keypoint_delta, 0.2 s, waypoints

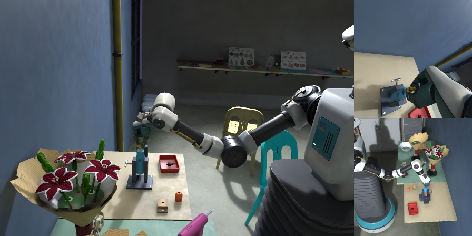R -115 499 870, 0 100 -1, -78 1 63, 5, tips 17 33 124, 15 61 126, 7 45 63, -10 42 56, -22 41 52. Base. Camera 697, 3 39 92, 100 -7 0

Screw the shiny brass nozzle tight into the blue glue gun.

R501500499488500499513500504t500509497i502489497m500500500r500501500l501499501 B500500500
